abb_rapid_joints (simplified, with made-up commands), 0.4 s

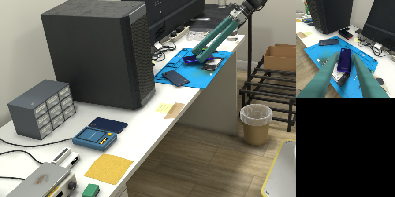R joints 36 11 126 70 52 -125, 768 -139 51, 62 47 -63, 61 -79 1, 73. Torso joints 97. Camera -44 1710 922, 47 -74 -48, -87 -48 -11
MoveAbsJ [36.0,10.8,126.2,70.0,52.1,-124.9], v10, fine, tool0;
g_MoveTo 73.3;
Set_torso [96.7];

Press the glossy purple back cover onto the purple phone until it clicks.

MoveAbsJ [38.4,18.0,114.7,53.0,70.6,-130.0], v200, fine, tool0;
g_MoveTo 64.2;
